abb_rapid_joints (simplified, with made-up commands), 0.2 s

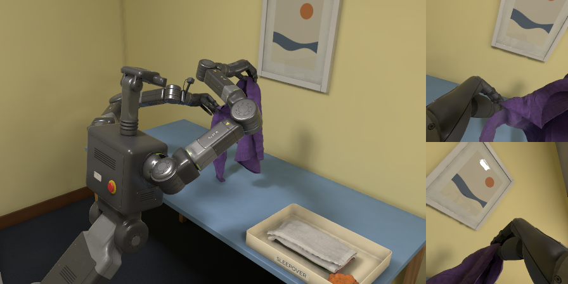R joints 131 20 -82 93 36 -101 74, 582 -94 1298, 70 -25 -67, 64 -22 74, 0, tips 13 43 124, 21 51 126, 1 50 126, -12 47 122, -28 49 109. L joints 102 46 -71 118 47 -68 119, 563 81 1121, 45 -69 -57, -88 -45 -15, 0, tips 17 -41 125, 23 -52 126, 9 -51 127, -13 -47 122, -28 -49 109. Torso joints 208. Base. Camera -680 -1166 1721, 64 66 -40, 72 -69 3
T_ROB_R: MoveAbsJ [130.8,20.3,-81.7,93.2,36.1,-100.6,74.2], v10, fine, tool0;
T_ROB_R: g_MoveTo 0.0;
T_ROB_R: Set_thumb [12.6,42.9,124.4];
T_ROB_R: Set_index [21.4,51.1,125.9];
T_ROB_R: Set_middle [1.3,50.4,126.0];
T_ROB_R: Set_ring [-12.4,47.1,121.9];
T_ROB_R: Set_little [-27.6,48.9,109.4];
T_ROB_L: MoveAbsJ [102.0,46.3,-71.0,118.3,46.7,-68.4,119.3], v10, fine, tool0;
T_ROB_L: g_MoveTo 0.0;
T_ROB_L: Set_thumb [16.6,-41.3,125.4];
T_ROB_L: Set_index [22.9,-52.2,126.2];
T_ROB_L: Set_middle [8.6,-50.6,126.9];
T_ROB_L: Set_ring [-12.8,-47.2,121.9];
T_ROB_L: Set_little [-27.6,-49.0,109.3];
Set_torso [208.1];
Set_base [0.0,0.0,0.0];

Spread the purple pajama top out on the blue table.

T_ROB_R: MoveAbsJ [130.1,24.4,-79.5,97.0,38.3,-98.4,73.1], v100, fine, tool0;
T_ROB_R: Set_thumb [19.3,73.7,108.8];
T_ROB_R: Set_index [18.7,31.9,117.2];
T_ROB_R: Set_middle [4.5,39.2,120.1];
T_ROB_R: Set_ring [-12.4,47.6,121.8];
T_ROB_R: Set_little [-27.9,48.4,109.3];
T_ROB_L: MoveAbsJ [106.7,46.0,-71.7,115.7,51.9,-69.9,111.0], v100, fine, tool0;
T_ROB_L: Set_thumb [18.9,-75.9,108.0];
T_ROB_L: Set_index [19.1,-34.0,118.0];
T_ROB_L: Set_middle [4.6,-37.7,119.8];
T_ROB_L: Set_little [-28.0,-49.5,109.3];
Set_base [-0.2,-0.2,0.0];
